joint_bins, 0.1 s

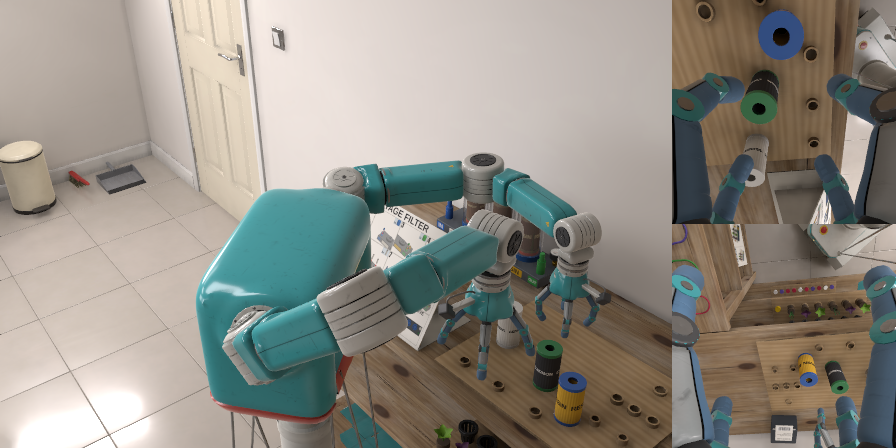R joints 129 57 -101 104 -50 82 153, 391 -150 437, 0 0 -100, 0 100 0, 126, tips 0 -73 123, 72 0 123, 0 72 123, -72 0 123. L joints 85 41 -72 76 -88 91 -38, 538 170 263, 0 1 -100, 0 -100 -1, 77, tips 0 47 124, 44 0 124, 0 -44 124, -44 0 124. Torso joints 581. Base. Camera 425 -1127 1259, -24 82 -52, 97 25 -5

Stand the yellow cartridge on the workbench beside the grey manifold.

128 128 128 128 128 128 128 255 128 128 128 128 128 128 128 128 128 128 128 128 124 119 125 114 124 122 121 125 128 119 127 116 128 126 128 140 126 140 128 126 128 128 128 128
